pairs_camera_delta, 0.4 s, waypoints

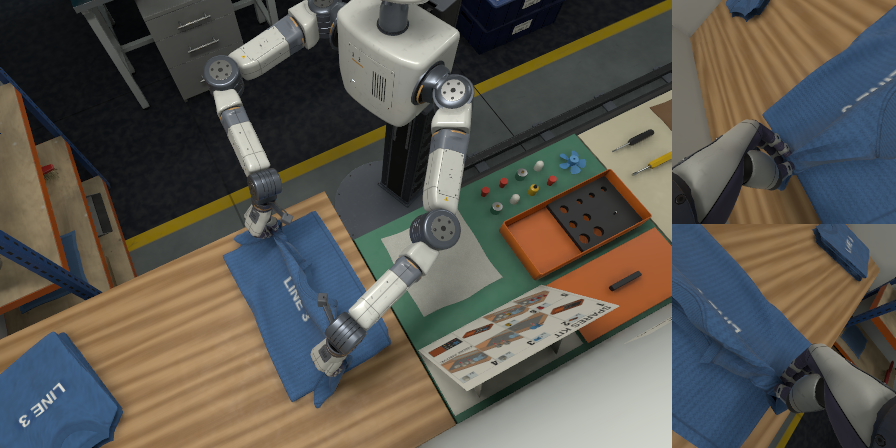R -182 16 1415, 33 18 93, -72 69 12, 0, tips 18 45 122, 16 61 127, 3 52 123, -13 50 122, -27 51 109. L 2 331 1260, 37 23 90, 80 -57 -19, 0, tips 17 -43 123, 22 -60 127, 4 -56 125, -12 -50 122, -28 -52 109. Base. Camera 2201, -4 -42 -91

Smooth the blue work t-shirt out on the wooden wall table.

R: position x=+17 y=+0 z=+20 rotation rx=+0.1 ry=+0.0 rz=+0.0 thumb thumb_x=+1 thumb_y=+25 thumb_z=-13 index index_x=+4 index_y=-23 index_z=-9 middle middle_x=+1 middle_y=-4 middle_z=-2 ring ring_x=+0 ring_y=+0 ring_z=+0 little little_x=+0 little_y=+0 little_z=+0 | L: position x=+17 y=+0 z=+20 grip=-1 thumb thumb_x=+2 thumb_y=-28 thumb_z=-15 index index_x=-2 index_y=+21 index_z=-9 middle middle_x=+1 middle_y=+9 middle_z=-4 little little_x=+0 little_y=+0 little_z=+0 | base forward=+0 left=+0 turn_left=+0.0
